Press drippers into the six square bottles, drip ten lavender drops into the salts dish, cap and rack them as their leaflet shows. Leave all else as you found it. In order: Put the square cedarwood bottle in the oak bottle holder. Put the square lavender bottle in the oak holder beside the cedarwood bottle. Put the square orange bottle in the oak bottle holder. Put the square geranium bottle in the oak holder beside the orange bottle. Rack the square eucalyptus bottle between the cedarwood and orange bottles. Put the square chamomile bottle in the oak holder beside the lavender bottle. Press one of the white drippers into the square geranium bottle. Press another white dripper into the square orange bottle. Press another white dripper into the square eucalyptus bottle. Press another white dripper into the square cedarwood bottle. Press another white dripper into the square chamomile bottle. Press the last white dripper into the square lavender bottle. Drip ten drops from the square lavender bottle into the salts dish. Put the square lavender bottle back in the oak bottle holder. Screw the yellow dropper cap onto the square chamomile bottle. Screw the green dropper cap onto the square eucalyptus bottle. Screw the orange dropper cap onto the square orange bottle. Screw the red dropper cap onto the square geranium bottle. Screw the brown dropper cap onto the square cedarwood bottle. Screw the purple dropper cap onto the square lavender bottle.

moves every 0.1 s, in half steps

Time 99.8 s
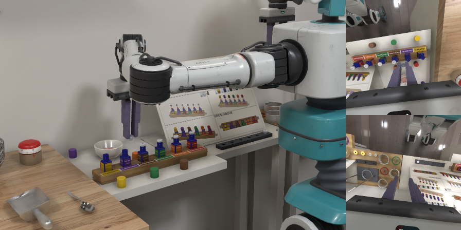C517 R592576675500600500416500446038e665528670 L466614575493599512417501445015e488555494

L417506447
L436512460
L459516474
L479512488
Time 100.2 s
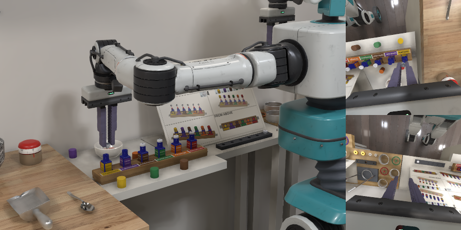C517 R592576675500600500416500446038e665528670 L452617566493599512417501445015e490555491

hold
hold
hold
hold
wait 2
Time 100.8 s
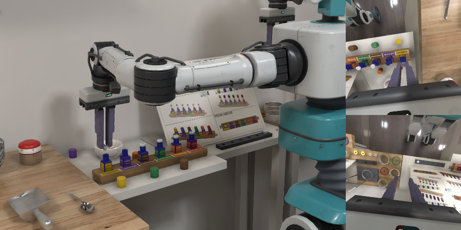C517 R592576675500600500416500446038e665528670 L451617565492599511417500445015e490555491

L503512500
L503522500
L503526500
L503522500
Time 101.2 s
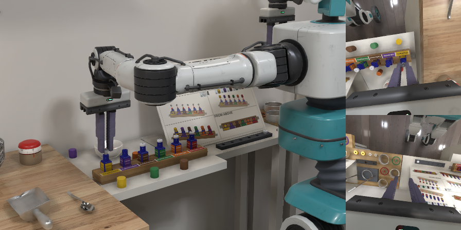C517 R592576675500600500416500446038e665528670 L451621565493599511417500445015e491555491

L500512500
L500504500
hold
hold
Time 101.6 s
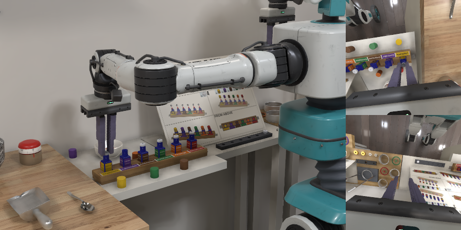C517 R592576675500600500416500446038e665528670 L452622565492599512417500444015e491555490

L500510500
L500516500
L500522500
L500526500
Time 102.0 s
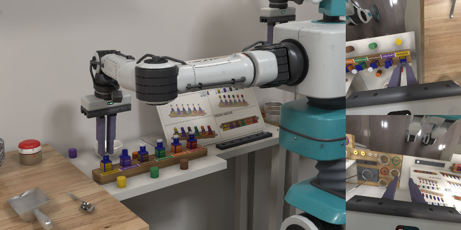C517 R593576675500600500416500446038e665528670 L451623565491599512417500444015e491555490

hold
L501522499
L501512499
L501500499
L501498501
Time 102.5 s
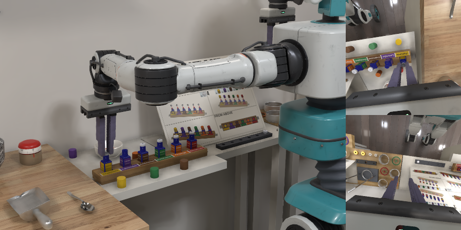C517 R592577675500600500416500446038e665529670 L451623565492599512417500444015e491555490

L501498501
L500498500500498500500
L500498500
hold
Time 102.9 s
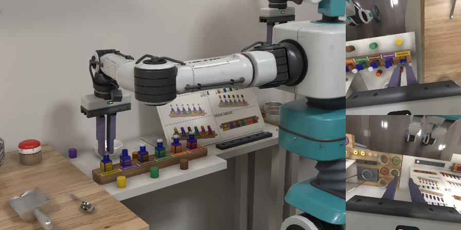C517 R592576675500600500416500446038e665528670 L452623565492599511417500444015e491555490

L500500500500500500511
hold
hold
hold
L501494501
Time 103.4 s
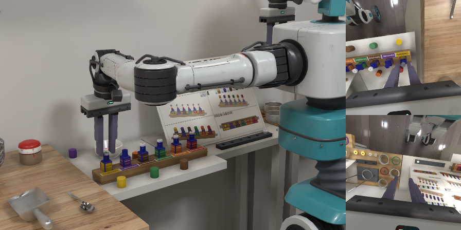C517 R592576675500600500416500446038e664528670 L452623565492599512417500444026e491555490

L509470506
L521450512
L548456531
L576472549
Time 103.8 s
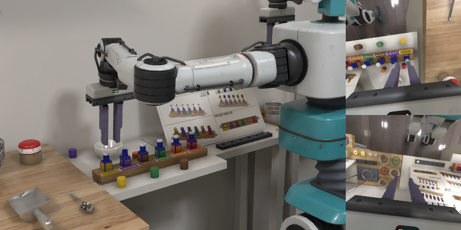C517 R592576675500600500416500446038e664528670 L457614569492599512417500444026e490555491

L587488557
L590496560
L591502558
Re500500500 L591502558e477500553
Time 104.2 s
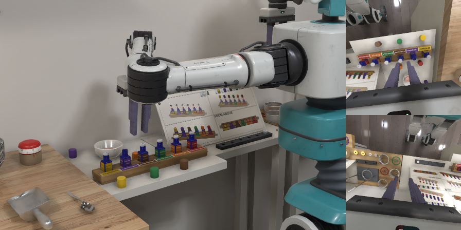C517 R592576675500600500416500446038e664528670 L477613582492599511417499444026e486556500

L591500558e475496563
L590498560e474500570
L591502558e477504581
L591500558e480502589
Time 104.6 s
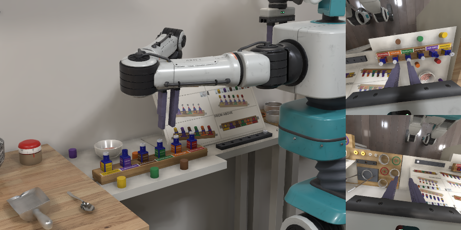C517 R592577675500600500416500446038e664528670 L497613594492599511417500444026e480556516

L591500558e486498601
L591500558
L591500558
L591500558
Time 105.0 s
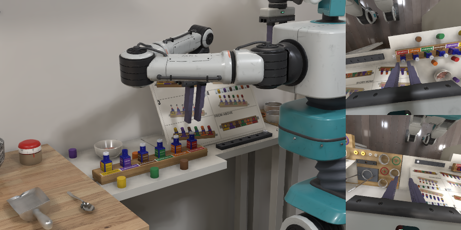C517 R592576675500600500416500446038e664528670 L517613607492599511417499444026e479556540

L591500558
L591500558e528496609
L591500558e538494604
L591500558e546494601
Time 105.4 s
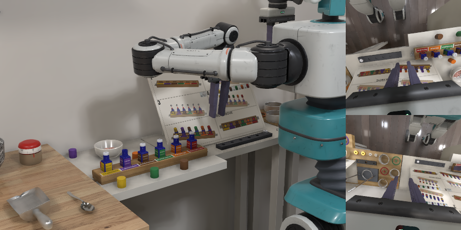C517 R592576675500600500416500446038e664528670 L537613620492599511417499444026e486555565

Re500498500 L590500560e555494596
L590498560
L590500557
L590500557
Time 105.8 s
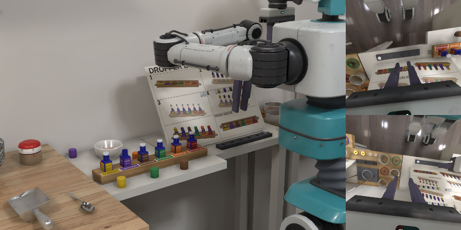C517 R592577675500600500416500446038e665528670 L557613633492599511417499444026e500554586

L590508557
L587518557
L576544549
L557568536e550528529
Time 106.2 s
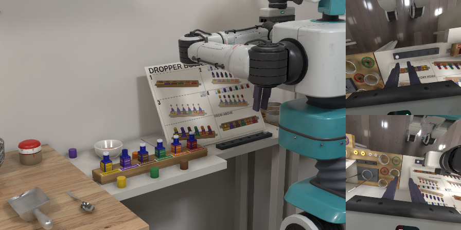C517 R592576675500600500416500446038e665528670 L576618645492599510417499444026e517556599

L531572522
L511562511
L503536503
hold
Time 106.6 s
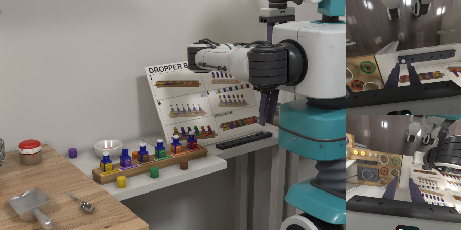C517 R592576675500600500416500446038e665528670 L580630648492599511417499444026e522562602

hold
hold
hold
hold
hold
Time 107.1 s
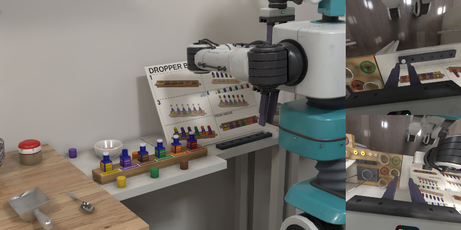C517 R592576675500600500416500446038e665528670 L580630648492599511417500444026e521562601

L499516499
L499528499500502500500
L499530499
L499524499
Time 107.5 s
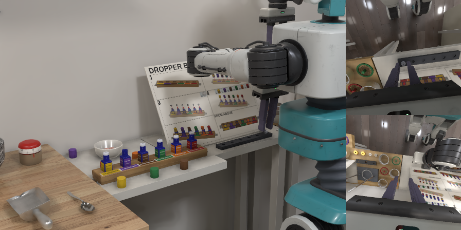C517 R592576675500600500416500446038e665528670 L580636648492599511417500445026e521565601

L500514500
L500504500
hold
hold
L500500500500500500474
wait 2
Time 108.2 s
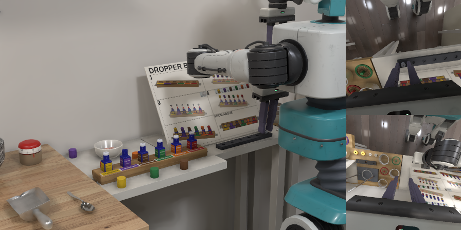C517 R592576675500600500416500446038e665528670 L580637648492599511417500445026e521566601

hold
hold
hold
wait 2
L500476500
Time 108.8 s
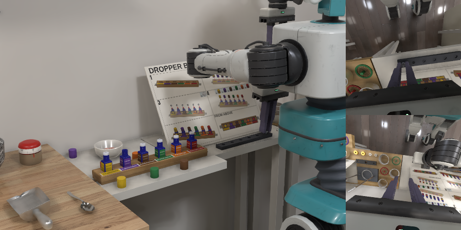C517 R592576675500600500416500446038e665528670 L580637648492599511417500444015e521566601

L499448499
L487424493
L472412483e470448488
L449426467
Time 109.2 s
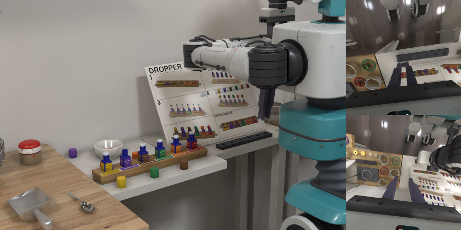C517 R592577675500600500416500446038e665529670 L578624647493599512417501445015e517558600

L429448453
L416474446
L410492443
L409502442
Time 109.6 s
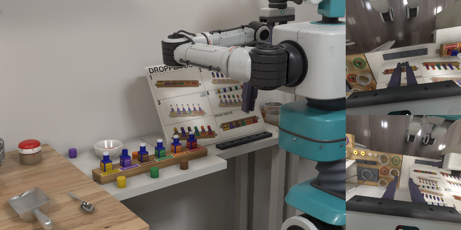C517 R592576675500600500416500446038e664529670 L560614635493599512417501445015e501555587

L409502442
L407502440e435498409
L407502440
L409502442
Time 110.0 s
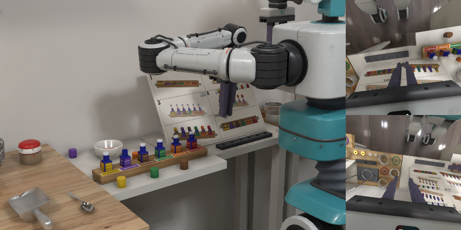C517 R592576675500600500416500446038e665528670 L540614622493599512417501445015e486555566

L409502442
L407500443
L410500443
L410502443
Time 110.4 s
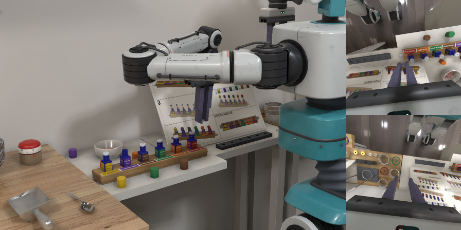C517 R592577675500600500416500446038e665528670 L519614609493599512417501445015e479557542

L409502442
L409500442e503492394
L410500443
L409500445
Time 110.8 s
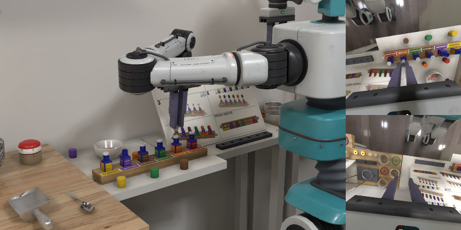C517 R592576675500600500416500446038e665528670 L499614596493599512417501445015e480556518

L407500443
L409500442
L410502443
L410502443
